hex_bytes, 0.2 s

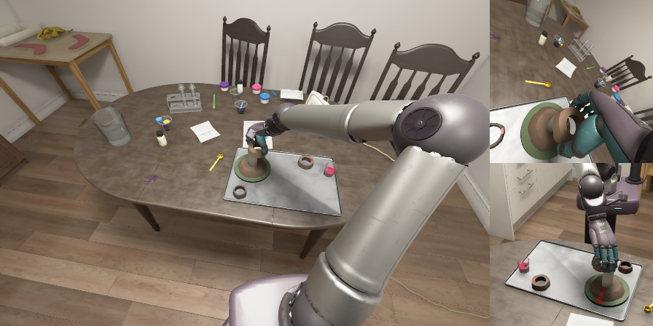R 44 561 576, 0 100 0, -54 0 84, 71, tips 15 5 125, 21 91 126, 4 91 125, -13 87 122, -28 88 109. Camera 694, 0 75 67, 100 0 0

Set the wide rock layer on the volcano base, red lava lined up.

8348548127FA7F17B868F800800800800800800800800800800800800800800800
